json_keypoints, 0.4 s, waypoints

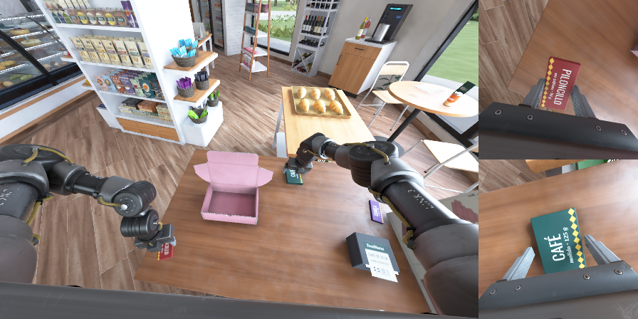R 704 -269 31, 28 0 -96, -4 -100 -1, 99. L 289 296 70, 0 0 -100, 28 -96 0, 51. Base. Camera 130 5 734, 68 4 -73, 6 -100 0
{"right": {"points": [670.5, -269.1, 146.0, 706.2, -210.1, 31.3, 701.1, -328.7, 30.1]}, "left": {"points": [289.4, 295.3, 189.6, 299.0, 261.6, 69.4, 278.9, 329.9, 69.8]}, "base": [0.0, 0.0, 0.000]}

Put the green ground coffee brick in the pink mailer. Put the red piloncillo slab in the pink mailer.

{"right": {"points": [669.8, -269.4, 132.6, 705.7, -205.3, 17.6, 700.0, -335.2, 16.9]}, "left": {"points": [289.1, 295.4, 189.9, 297.5, 266.1, 69.8, 280.1, 325.3, 70.0]}}
